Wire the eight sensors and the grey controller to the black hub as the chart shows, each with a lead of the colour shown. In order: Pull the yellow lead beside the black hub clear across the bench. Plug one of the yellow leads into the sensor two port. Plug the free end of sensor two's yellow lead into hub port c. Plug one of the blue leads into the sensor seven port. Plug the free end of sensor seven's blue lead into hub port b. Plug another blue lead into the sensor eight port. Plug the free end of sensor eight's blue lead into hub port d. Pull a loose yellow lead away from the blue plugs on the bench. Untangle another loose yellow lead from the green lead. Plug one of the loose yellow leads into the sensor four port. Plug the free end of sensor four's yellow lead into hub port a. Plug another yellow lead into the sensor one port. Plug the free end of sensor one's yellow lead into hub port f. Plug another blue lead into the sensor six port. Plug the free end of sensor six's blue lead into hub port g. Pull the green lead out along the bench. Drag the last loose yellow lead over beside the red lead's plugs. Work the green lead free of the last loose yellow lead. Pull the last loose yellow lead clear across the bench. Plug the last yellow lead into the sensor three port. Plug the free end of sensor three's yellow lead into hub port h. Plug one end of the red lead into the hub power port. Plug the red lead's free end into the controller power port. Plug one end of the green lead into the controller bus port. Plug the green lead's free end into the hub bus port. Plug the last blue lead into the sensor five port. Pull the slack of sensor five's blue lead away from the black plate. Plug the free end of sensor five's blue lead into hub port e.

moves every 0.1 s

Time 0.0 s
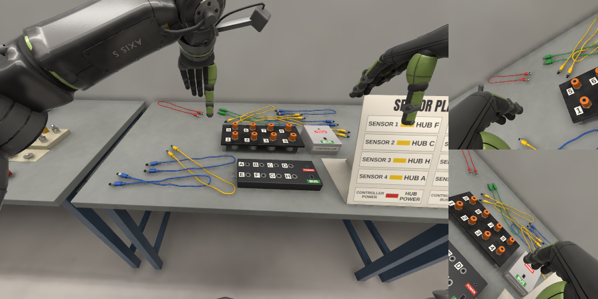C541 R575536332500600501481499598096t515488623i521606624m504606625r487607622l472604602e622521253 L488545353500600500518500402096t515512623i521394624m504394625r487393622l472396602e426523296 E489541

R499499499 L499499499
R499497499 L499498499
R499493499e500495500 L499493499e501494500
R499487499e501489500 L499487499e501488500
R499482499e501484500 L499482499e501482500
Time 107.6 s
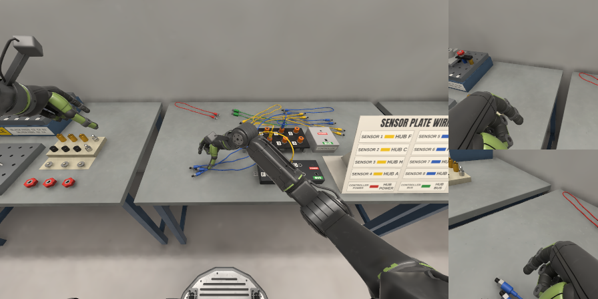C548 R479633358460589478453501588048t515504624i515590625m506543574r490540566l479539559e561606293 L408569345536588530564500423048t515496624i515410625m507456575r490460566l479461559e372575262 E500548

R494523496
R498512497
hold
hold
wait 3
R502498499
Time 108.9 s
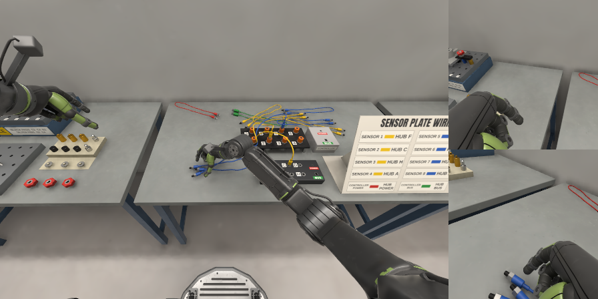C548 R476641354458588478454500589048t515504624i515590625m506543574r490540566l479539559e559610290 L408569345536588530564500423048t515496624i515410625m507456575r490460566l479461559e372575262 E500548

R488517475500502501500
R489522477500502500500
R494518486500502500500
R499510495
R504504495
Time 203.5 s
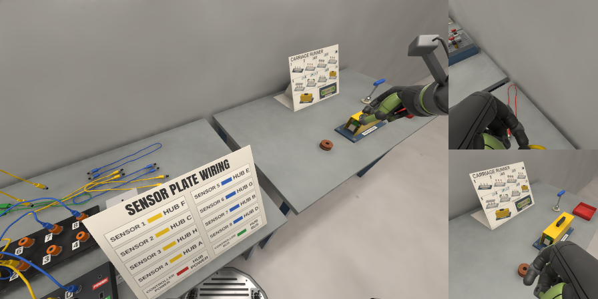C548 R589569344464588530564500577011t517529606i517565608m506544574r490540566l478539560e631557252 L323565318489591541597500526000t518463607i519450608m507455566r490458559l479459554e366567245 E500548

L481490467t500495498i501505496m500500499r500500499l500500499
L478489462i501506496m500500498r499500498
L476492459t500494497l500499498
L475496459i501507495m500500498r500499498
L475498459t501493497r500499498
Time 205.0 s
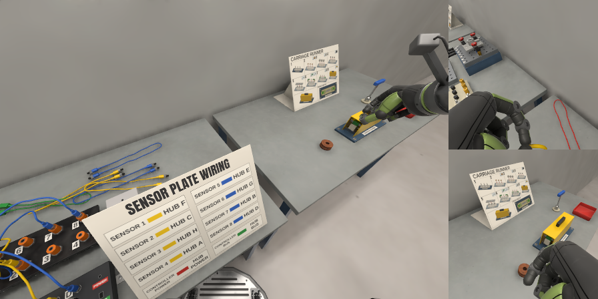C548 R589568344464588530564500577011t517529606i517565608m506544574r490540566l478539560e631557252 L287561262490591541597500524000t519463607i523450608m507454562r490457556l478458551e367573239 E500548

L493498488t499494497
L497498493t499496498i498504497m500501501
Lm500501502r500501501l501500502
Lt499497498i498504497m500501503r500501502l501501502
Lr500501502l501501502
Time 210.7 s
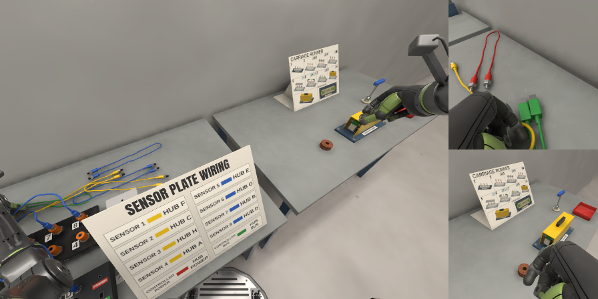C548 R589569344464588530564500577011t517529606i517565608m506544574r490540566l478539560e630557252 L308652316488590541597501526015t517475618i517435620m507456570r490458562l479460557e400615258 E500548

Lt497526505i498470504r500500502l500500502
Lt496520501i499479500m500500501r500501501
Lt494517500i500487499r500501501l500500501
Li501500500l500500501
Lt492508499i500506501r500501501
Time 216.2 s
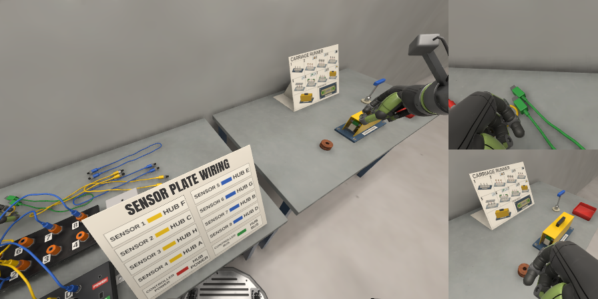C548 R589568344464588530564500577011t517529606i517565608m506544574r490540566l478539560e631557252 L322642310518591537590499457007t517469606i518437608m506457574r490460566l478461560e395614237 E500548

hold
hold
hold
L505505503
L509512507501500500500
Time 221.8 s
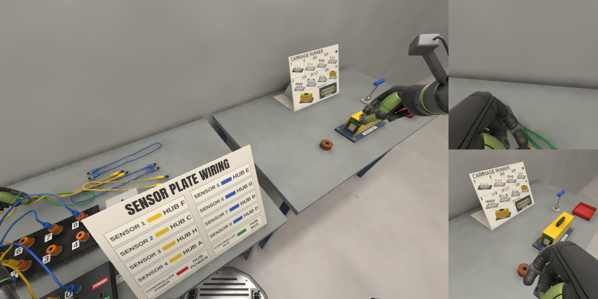C548 R589568344464588530564500577011t517529606i517565608m506544574r490540566l478539560e630557252 L336629319518591539591500458000t518464606i519450608m506456565r490458558l478459552e398617240 E500548

L525457515i501506496m500500499r500499499
L526457515t500494497l500500499
L527457515i502507496m500499498
L526457514r500500499
L524456514
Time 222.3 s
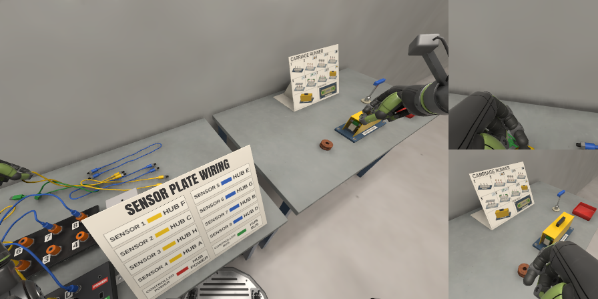C548 R589568344464588530564500577011t517529606i517565608m506544574r490540566l478539560e630557252 L350606327518591539591500457000t518464606i519450608m506455563r490457556l478459551e395613247 E500548

L523455513t501493497i502507495
L520456511
L515460508
L510464505
L506467502
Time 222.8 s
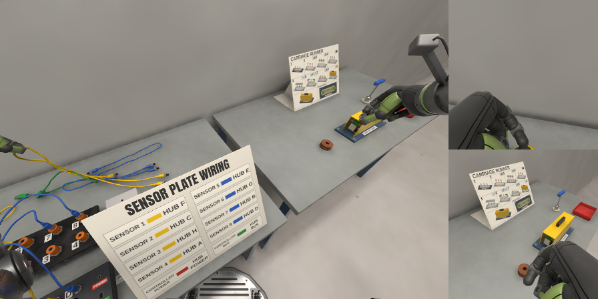C548 R589569344464588530564500577011t517529606i517565608m506544574r490540566l478539560e630557252 L359585333518591538590500457000t518464606i519450608m506455563r490457556l478459551e387603259 E500548

L503470500t500494497i501506496
L501472499t500496498i501505497e486480506
L500474499t500495498m500501501e483477500
L499475499i501506496e482476496
L503477502t500494497e483476496
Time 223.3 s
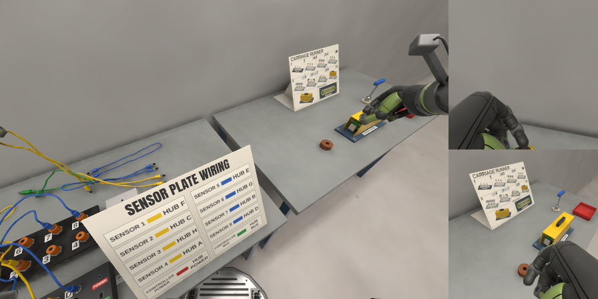C548 R589568344464588530564500577011t517529606i517565608m506544574r490540566l478539560e631557251 L359571333518591538590500457000t518464607i519450608m506456563r490457556l478459551e379592261 E500548

L510480506500502500500t501493497i502507495m500499499e486477497
L515485511500503500500e488479497
L518490514501504500500e491482499
L522494516501504500500e492483499
L525493518501504500500e492478501
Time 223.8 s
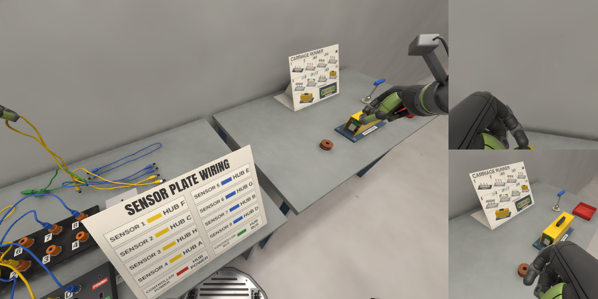C548 R589569344464588530564500577011t517529606i517565608m506544574r490540566l478539560e631557252 L369565341520591537588500452000t518463607i519450608m506455562r490457556l478459551e373580260 E500548

L528491521500504499500e492473505
L533489525500505499500e499479518
L537490528501506499500e508490529
L541493530501506500500e512493532
L541496531501506500500e516495534
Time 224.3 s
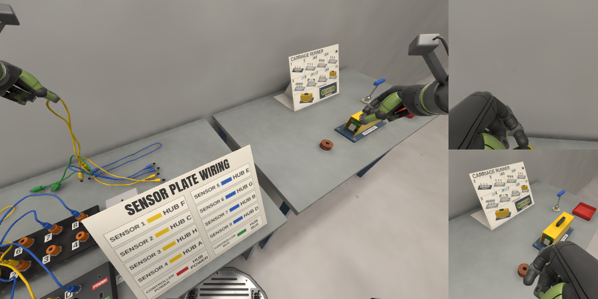C548 R589568344464588530564500577011t517529606i517565608m506544574r490540566l478539560e630557252 L389561356524591535582500443000t518463607i519450608m506455562r490457556l478459551e374570271 E500548

L541497531501506500500
L540498531501505500500
L540499530501505500500
L541499530500506500500
L541499531500506500500
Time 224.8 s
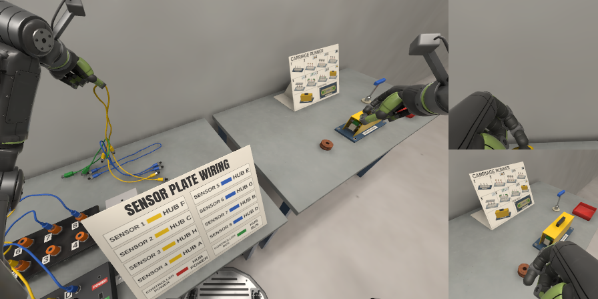C548 R589568344464588530564500577011t517529606i517565608m506544574r490540566l478539560e630557251 L411561373528591531576500435000t518463607i519450608m506455562r490457556l478459551e388570290 E500548

L540498531501505500500
L540498531501505499500
L536499527501504499500
L527499520501503500500
L520499515501503500500
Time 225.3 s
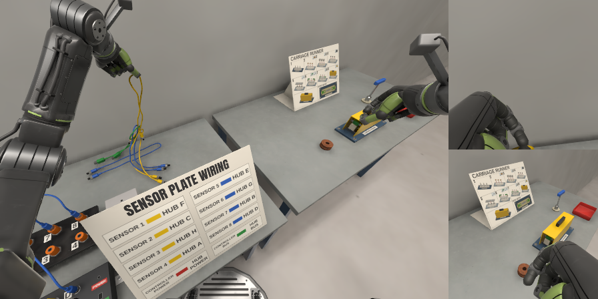C548 R589568344464588530564500577011t517529606i517565608m506544574r490540566l478539560e630556251 L430561388530591530570500429000t518463607i519450608m506455562r490457556l478459551e402567303 E500548

L519499514501503500500
L517498513500502500500
L514499511500502500500
L509499506
hold
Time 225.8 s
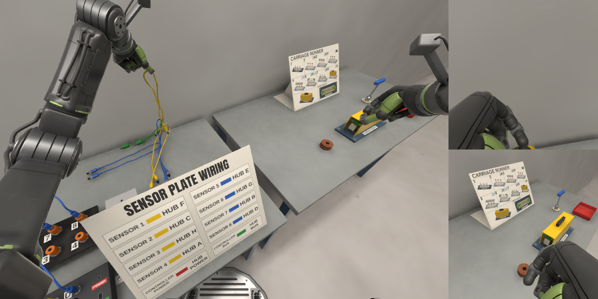C548 R589569344464588530564500577011t517529606i517565608m506544574r490540566l478539560e630556251 L438561394531591528568500426000t518463607i519450608m506455562r490457556l478459551e410565308 E500548

L499498499
hold
hold
hold
hold
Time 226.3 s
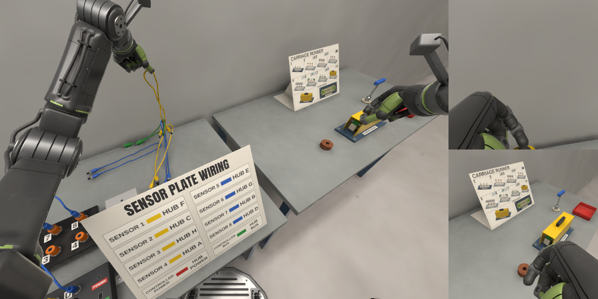C548 R589568344464588530564500577011t517529606i517565608m506544574r490540566l478539560e630556251 L438560394531591529568500426000t518463607i519450608m506455562r490457556l478459551e410564308 E500548

L498499498
hold
L498499498
hold
hold
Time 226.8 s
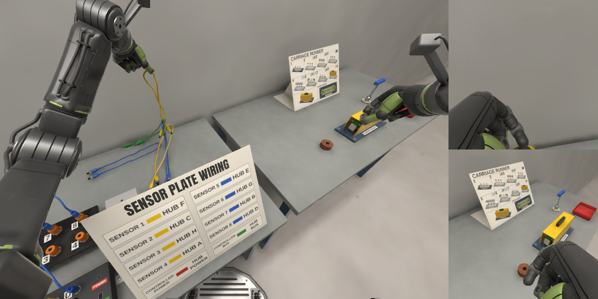C548 R589568344464588530564500577011t517529606i517565608m506544574r490540566l478539560e630556251 L437561394531591529568500426000t518463607i519450608m506455562r490457556l478459551e410565308 E500548

hold
hold
hold
L499501499
L499510499e496504497
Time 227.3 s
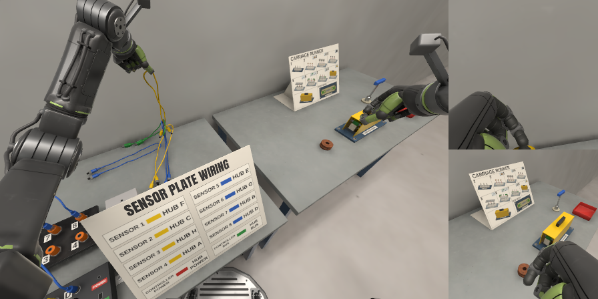C548 R589568344464588530564500577011t517529606i517565608m506544574r490540566l478539560e630556251 L438561394531591529568500426000t518463607i519450608m506455562r490457556l478459551e410565308 E500548

L499522500
L496535499
L492545497
L484546495
L477544493t500495497i501506496
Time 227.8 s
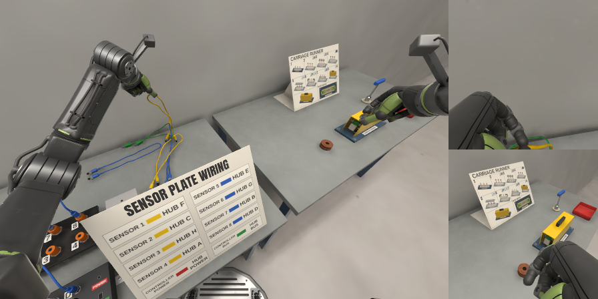C548 R589569344464588530564500577011t517529606i517565608m506544574r490540566l478539560e630556251 L433583393531591529568500427000t518464607i519450608m506455562r490457556l478459551e405577301 E500548

L471541491t500497498i501504497m500501501
L468539490m500501503r500500502l501500501
L467538490r500501502l501501502e479514475
L467538490m500500503r500501502
L468538490
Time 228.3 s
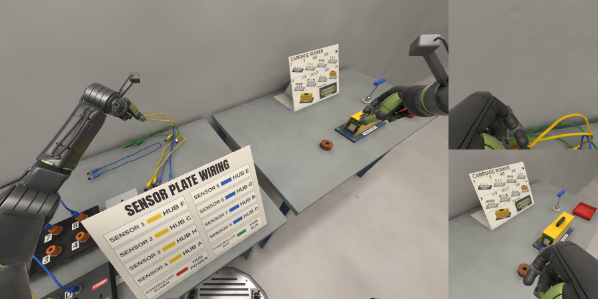C548 R589569344464588530564500577011t517529606i517565608m506544574r490540566l478539560e630556251 L416605389531591529568500427000t518464606i519450608m507456566r490458558l478460553e394586288 E500548

L468539490r500500501
L468539490l500500501
L469539490
L469539490t500496498
L469539490
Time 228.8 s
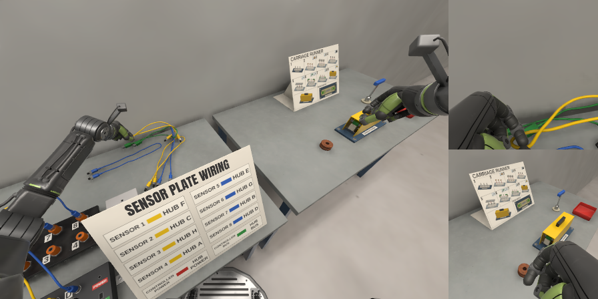C548 R589569344464588530564500577011t517529606i517565608m506544574r490540566l478539560e630556251 L399628384531591529568500427000t518464606i519450608m507456566r490458559l478460554e388592277 E500548

L469539491
L469539491t500495498i501505497r500500499l501500499e496504489
L468538490t500494498m500500499
L469536490t501493497i501506496m500500498r500499498l500499498
L474529491i501507496m500500497r500499498
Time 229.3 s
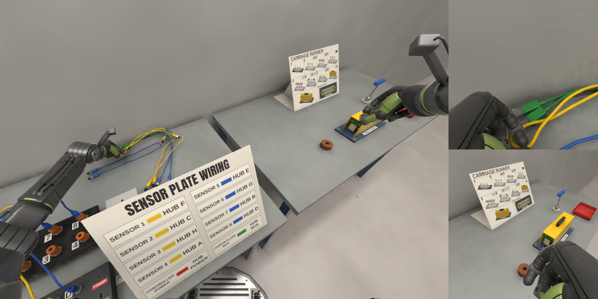C548 R589569344464588530564500577011t517529606i517565608m506544574r490540566l478539560e630557251 L382649379532590529568500427000t518464607i519450608m507455565r490458558l478459552e386595271 E500548

L482520494t501492496r500499498
L491510497i501507495l500499499
L497502498t500493497i500506496
L500498499t500496498i500504497
Li500504497m500500501r500501501l501501501
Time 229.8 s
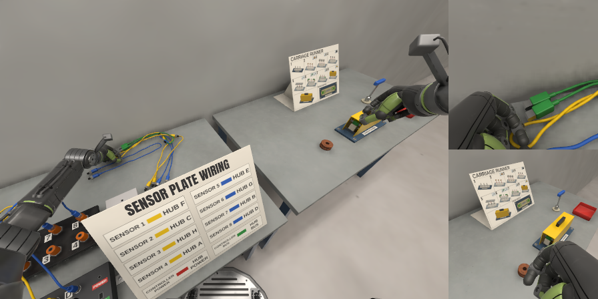C548 R589569344464588530564500577011t517529606i517565608m506544574r490540566l478539560e630557251 L378653378531591529568500427000t518464607i520450608m507456563r490457556l478458551e387596271 E500548

Lm500500502r500501502l501501502
Ll501501502
L501499500m500500502
L502499500r500500501
hold
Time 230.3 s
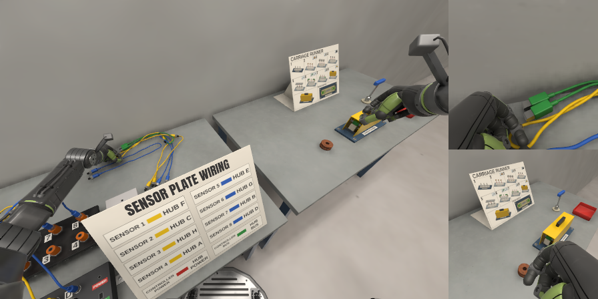C548 R589569344464588530564500577011t517529606i517565608m506544574r490540566l478539560e630557251 L379653379531590529568500427000t518464607i519450608m507456566r490458559l479459553e387596271 E500548

hold
hold
Lm500500501
Lt500500503i499500502m500500502r500501501l501500501
Lt499513512i497483512m500501504r500500502l501501504
Lt499525516i496467516m500501505r500501506l500501503
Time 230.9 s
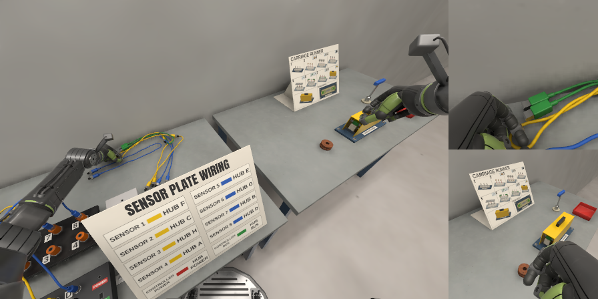C548 R589569344464588530564500577011t517529606i517565608m506544574r490540566l478539560e630557251 L379652379531590529568500427000t517465610i518446613m507456568r490458560l479460555e387596271 E500548

Lt498529513i496465511m500499504r500501505l499500503
Lt497529507i498469506m500500504r500502503l500500502
Lt496524502i499474501r500500502l500500502
Lt495519500i500481499r500500501
Lt493514498i500489498l500501501
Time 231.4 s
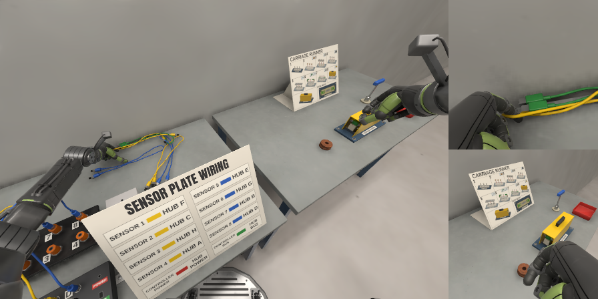C548 R589569344464588530564500577011t517529606i517565608m506544574r490540566l478539560e630557252 L378650380531590530568501427055t520501625i516405625m507457574r490460566l478460559e386595272 E500548

Lt494502499i499500500
Lt495489501i499512502m500500499r500500499l501500499
Lt496483501i499519502m500500497r500500497l501500497
Lt497481501i500520502
L500508497m500500497r500500497l501500497
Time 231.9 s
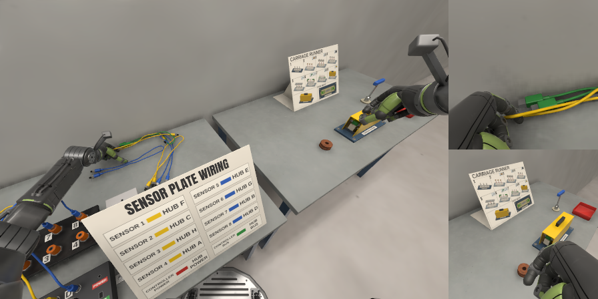C548 R589569344464588530564500577011t517529606i517565608m506544574r490540566l478539560e630557252 L378650380531590530568501427048t519497625i516411626m507457572r490460564l479461557e386595272 E500548

L500507497t497488500i500512500m500500497r500500497
L500507497t497492500i500509499m500500497l500500498
Lm500500497r500500497l500500498
hold
L500508498t497495500i499503499m500500497r500500497l500499498
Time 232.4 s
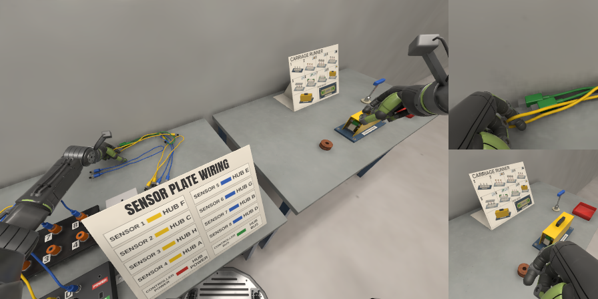C548 R589569344464588530564500577011t517529606i517565608m506544574r490540566l478539560e630557252 L379650380532590530568500427035t519489625i517420625m507457567r491460559l479461554e386595272 E500548

Lm500500497r499499498
L499509498m500500497
L499509498m500499498r500499499l500499499
Lr500499499
L499510498m500499499l500499499
L499511498r500499499
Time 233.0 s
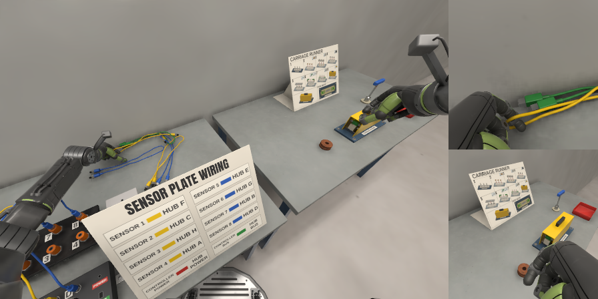C548 R589569344464588530564500577011t517529606i517565608m506544574r490540566l478539560e630557252 L378650380532590530568500427035t519489625i516423624m507455563r490459557l478459551e386595272 E500548

Lr500499499
L500512498r500499499
L500513498r499499499
hold
L500514498
L500515498
hold
L500516498
L500517498
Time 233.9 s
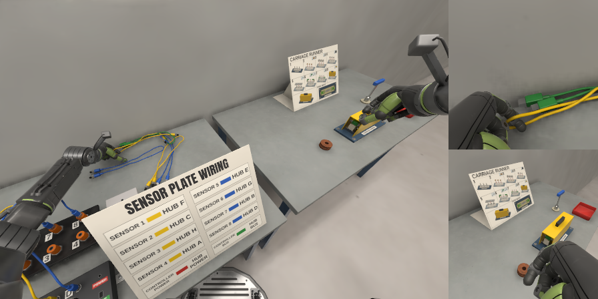C548 R589569344464588530564500577011t517529606i517565608m506544574r490540566l478539560e630557253 L378650380532590530568500426035t520489625i516423624m507455563r489457556l478458551e386595273 E500548

L500518498
hold
L500519498
hold
L501520498
hold
L501521498
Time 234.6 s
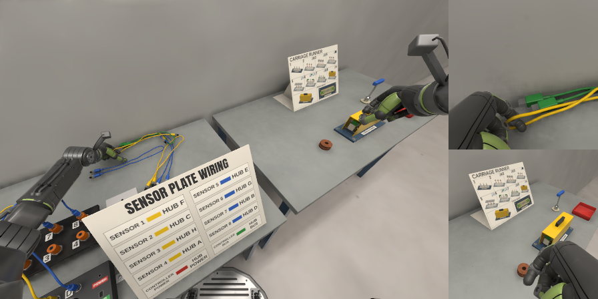C548 R589568344464588530564500577011t517529606i517565608m506544574r490540566l478539560e629557253 L378650381533590530568500426035t520490625i516423624m507455563r489457556l478458551e386595273 E500548

hold
hold
L501518498t496489499i500504499
L501516498t496488499i500505499
L500515498i500506499
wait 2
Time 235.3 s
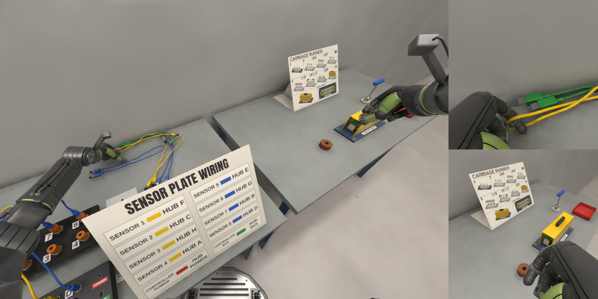C548 R589568344464588530564500577011t517529606i517565608m506544574r490540566l478539560e630557253 L378650380533590529568499426032t520488624i517427623m507455563r489457556l478458551e386595273 E500548

hold
L500514499
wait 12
L500507499
L500502499
L499501500
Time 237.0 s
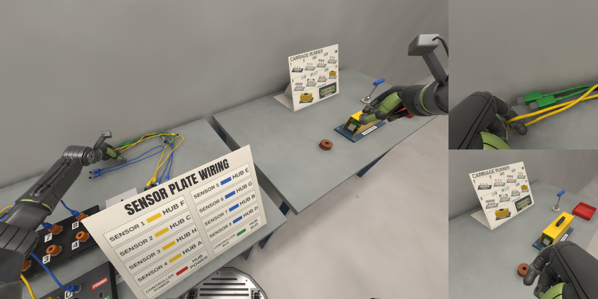C548 R589569344464588530564500577011t517529606i517565608m506544574r490540566l478539560e630557252 L379650379532590529568499427025t519482624i517429623m507455563r489457556l478458551e386595271 E500548

hold
hold
L499501498
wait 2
L500499499500500500500
hold
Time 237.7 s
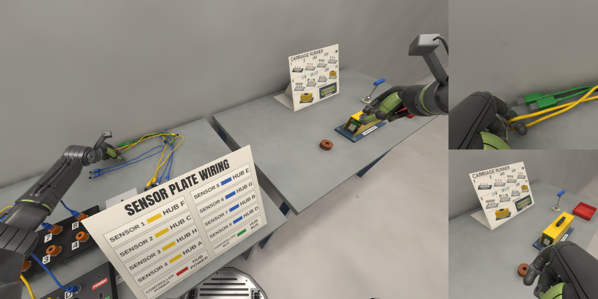C548 R589569344464588530564500577011t517529606i517565608m506544574r490540566l478539560e630557251 L379650379532590529568499427021t517478624i517429623m507455563r489457556l478458551e386595271 E500548

hold
L499500499
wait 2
L499494499
L498489498501500499500
L498490498
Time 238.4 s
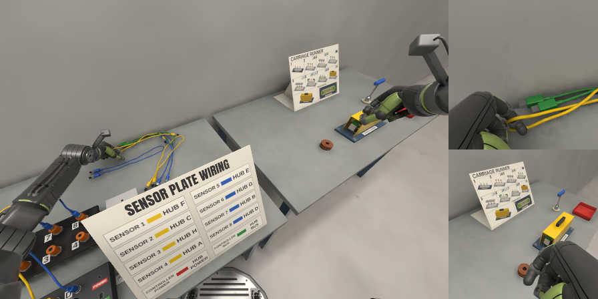C548 R589569344464588530564500577011t517529606i517565608m506544574r490540566l478539560e630557251 L379648379532590529568499427021t516478624i517429623m507455563r489457556l478458551e385594270 E500548

hold
L501498500t499516497i498488493m500501512r501502510l501503509
Lt499514493
Lt499510493i499491492
Lt499501493i500500492
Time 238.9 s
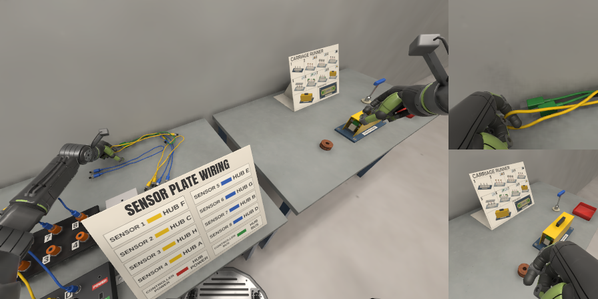C548 R589569344464588530564500577011t517529606i517565608m506544574r490540566l478539560e630557251 L379647379533590529568499427038t515490618i515418615m507456574r490459565l479461559e385594270 E500548

Lt500496491i501503493
Lt501495491i501505495
Lt501494493i501505498
Li501504499
Lt501495499i501505500
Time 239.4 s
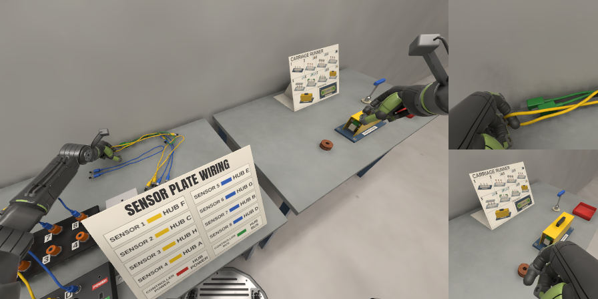C548 R589569344464588530564500577011t517529606i517565608m506544574r490540566l478539560e630557251 L379647379533590529568499427028t516483607i516424608m507456575r490459566l479461560e385594270 E500548

Lt501495500i501505500
Lt500495500i500505500
Li500506500
Li500506500
Li500503499
